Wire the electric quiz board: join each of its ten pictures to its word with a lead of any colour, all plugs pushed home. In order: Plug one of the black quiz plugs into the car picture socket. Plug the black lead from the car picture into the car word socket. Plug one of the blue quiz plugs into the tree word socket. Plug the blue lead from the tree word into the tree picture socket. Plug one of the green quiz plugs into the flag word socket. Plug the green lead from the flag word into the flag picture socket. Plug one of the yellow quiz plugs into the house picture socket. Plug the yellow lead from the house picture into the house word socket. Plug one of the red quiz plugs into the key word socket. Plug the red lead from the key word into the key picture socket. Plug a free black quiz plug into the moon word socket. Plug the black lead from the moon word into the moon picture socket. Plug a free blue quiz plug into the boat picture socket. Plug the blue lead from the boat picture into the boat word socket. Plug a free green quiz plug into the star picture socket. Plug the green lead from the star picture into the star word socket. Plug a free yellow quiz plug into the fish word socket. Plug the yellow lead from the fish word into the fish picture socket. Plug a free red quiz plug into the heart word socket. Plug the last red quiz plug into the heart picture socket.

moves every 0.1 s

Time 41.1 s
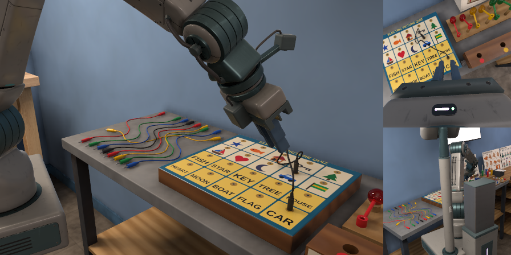C519 R540553384549584523543500410016e436470403

R500489500
hold
hold
hold
hold
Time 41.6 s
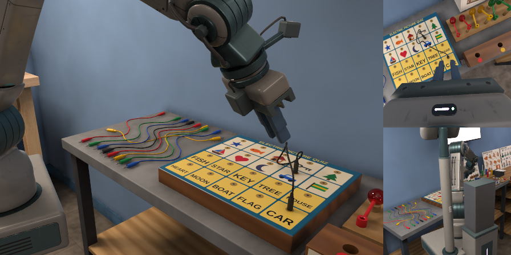C519 R540550384548585523543500410016e436470404

R495500505499500502508
R489500512497499505500
R479500522495498510500
R471500529494497514500
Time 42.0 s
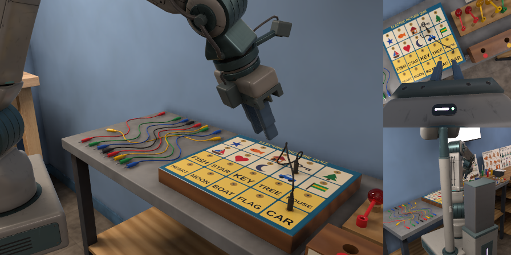C519 R534550390538590519545500410024e433469407

R466500533493497516500
R464501535492496516500
R463501537491496517500
R463500537491496517500
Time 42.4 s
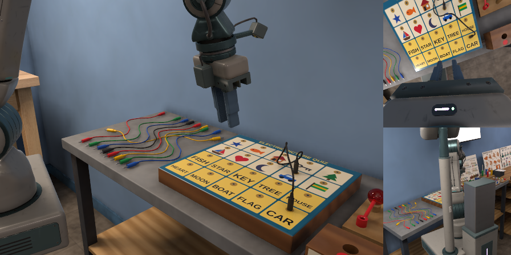C519 R518550405516598509549500413024e426466412

R464500537491496517500
R464500537491496517500
R463500537490496517500
R463500537490496517500
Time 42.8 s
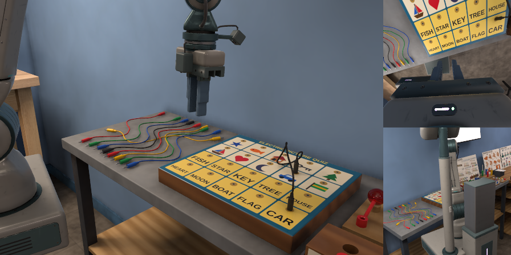C519 R503550420493600495554499416024e423465417

R464501537490496517500
R465504537490496516500e504503519
R467510535490496516500
R469517533490496516500
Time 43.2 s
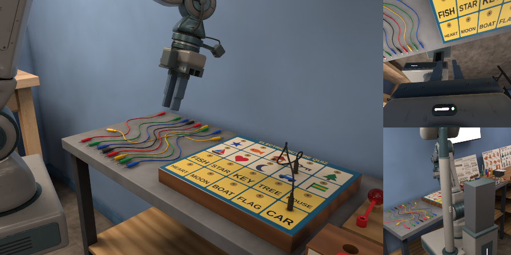C519 R488553435472594479559500419024e424466424

R473526529489497516500
R476533527489497516500
R477537526489496516500
R477537526489496515500
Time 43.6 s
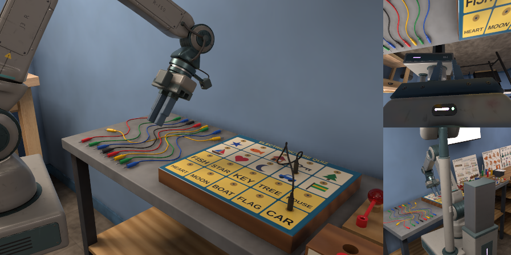C519 R477567446454580462563500423024e434473436

R478536525489496514500
R480535523489496514500
R483533519490497513500
R486530516492498511500
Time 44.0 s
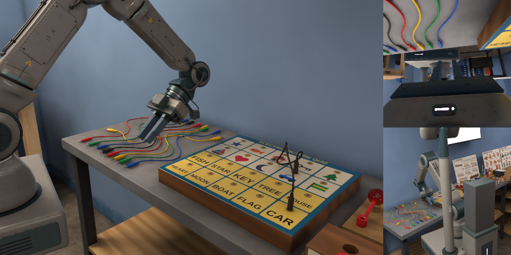C519 R469582455442562447567500426024e444485451

R490522511495498507500
R493514507497499504500
R497507503
hold
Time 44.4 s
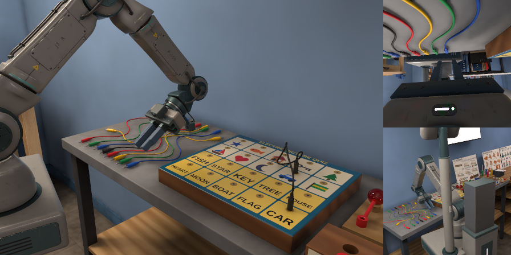C519 R466587457440557444568500427024e448491457

hold
R500499500
R499500500
R497503498
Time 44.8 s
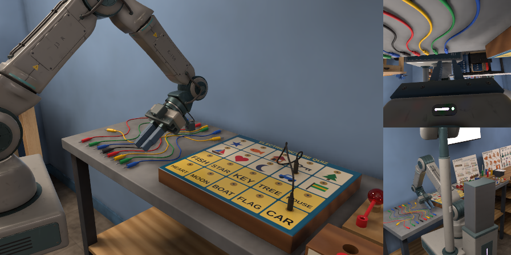C519 R466587457440557444568500427024e448491457

R494508495500499500500
R490513491500498500500
R487517490500497500500
R490517492
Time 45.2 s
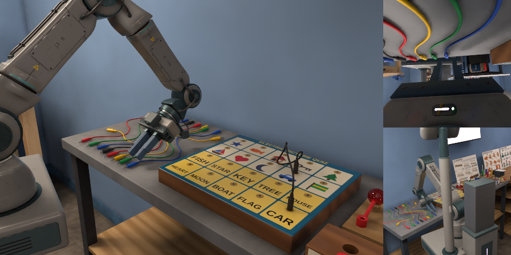C519 R462593454442557442570500429024e447491458

R495515496500498500500
R499511498
R499508500
hold
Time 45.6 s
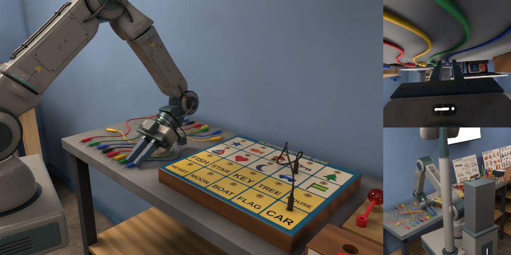C519 R461597453442557441571500430024e449493459

hold
R500501500500500500476
hold
hold
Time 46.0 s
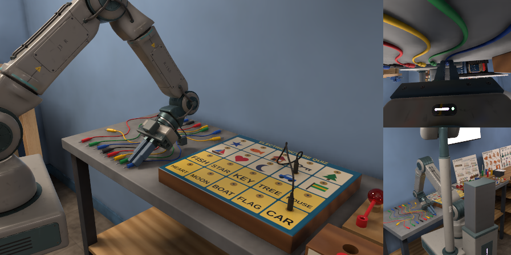C519 R461597453442557441571500430010e449493459

hold
hold
R499497500501500499500
R499492500
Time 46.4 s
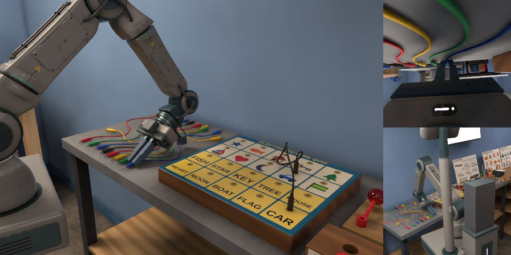C519 R461596453443558441571500430010e448493459

R501482498503500497500
R504473496505501495500
R509463491507502493500
R513458487508502491500
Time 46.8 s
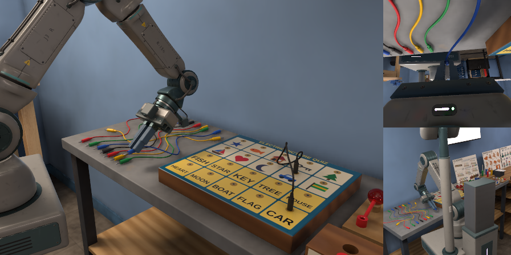C519 R464584451447567448570500429010e442484452

R516456485509502490500
R518454484510501490500
R519454483510501490500
R519454482509502489500
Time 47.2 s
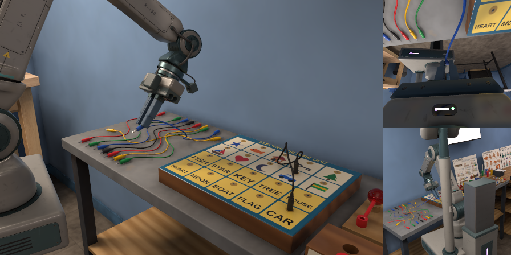C519 R471565444457581460569501427010e430471436

R518454482509502489500
R518454482509502489500
R518454482509501489500
R518456482509501489500
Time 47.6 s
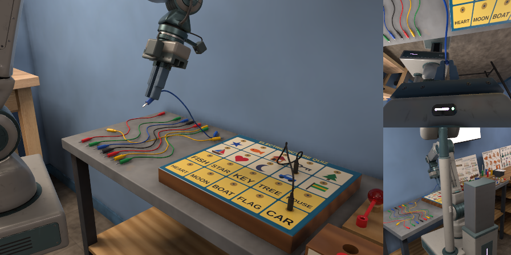C519 R480545437470592473567500426010e419465424

R519460483509502489500
R521467483509502489500
R526483485509502489500
R531500486509502489500
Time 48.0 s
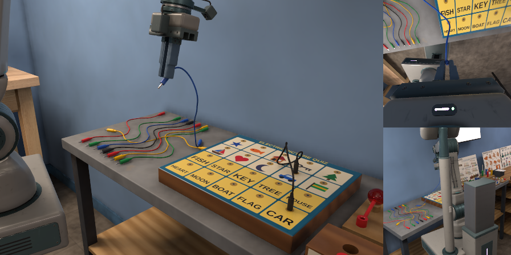C519 R490534430485598487565500424010e413463417

R535515488509502489500
R537523489509501488500
R537527489509501488500
R538527489509502488500
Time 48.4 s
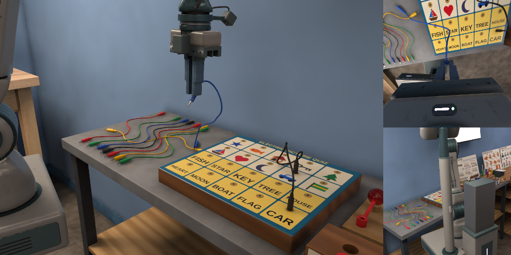C519 R505543425500600501563500422010e418464417

R538527488509502488500
R537528489509502488500
R537528489509502488500
R537528489509502487500
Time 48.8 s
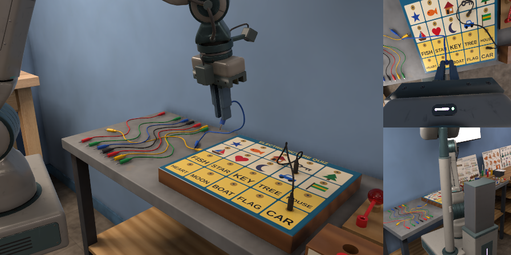C519 R521555421517598514561501421010e427466417

R537528489508501487500
R537528489508501488500
R537528489509502488500
R537528490509502487500
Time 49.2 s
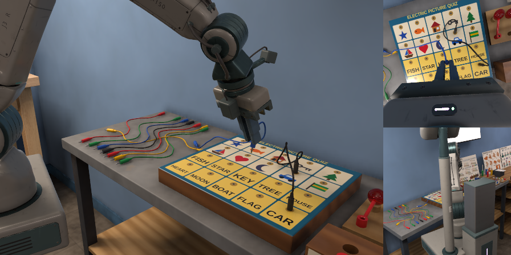C519 R537567416533591525559500419010e438471414

R534526490508502488500
R530524491507502490500
R522521494505501492500
R513518497503500495500
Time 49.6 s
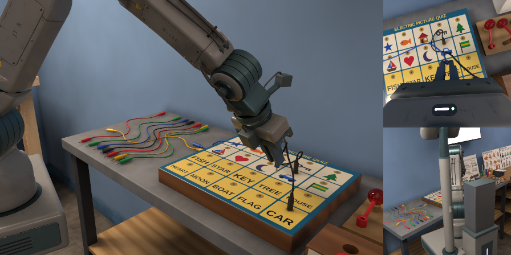C519 R548576413545584532558500418010e449477408

R506513500502500497500
R502509500
R500504501
hold
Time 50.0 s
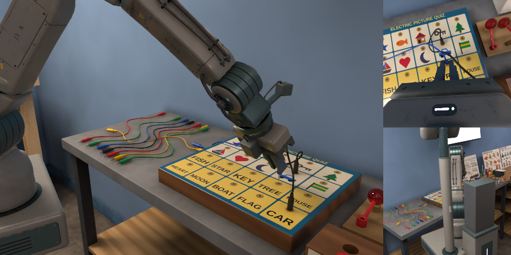C519 R549579413547582533558500418010e451478405

hold
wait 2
R500503500
R500506499
R500507499
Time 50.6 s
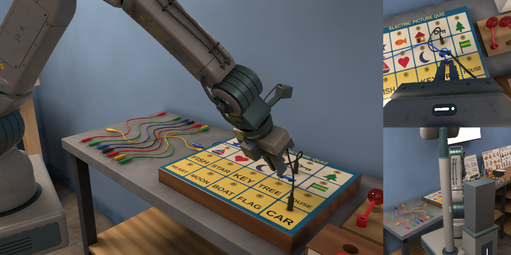C519 R549581413546582533558500418010e452479405

R500506500
R500505501
R500505500
hold
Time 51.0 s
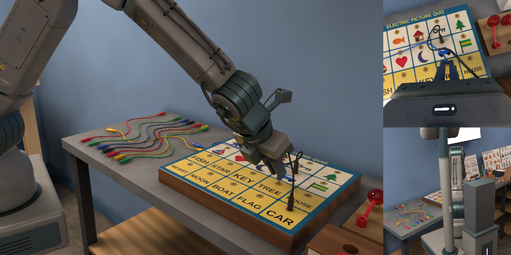C519 R549583413547582533558500418010e453480405

hold
hold
R499505500
R500508500e505503503
R500512500
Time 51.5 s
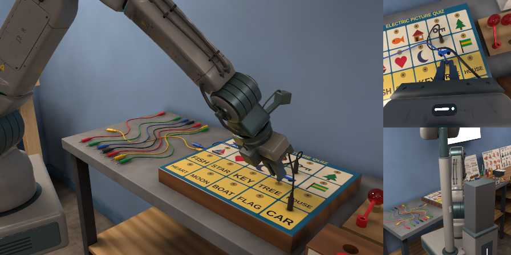C519 R549584413547582533558500418010e453480405

R500512500
R500511500
R500508500
R500503500
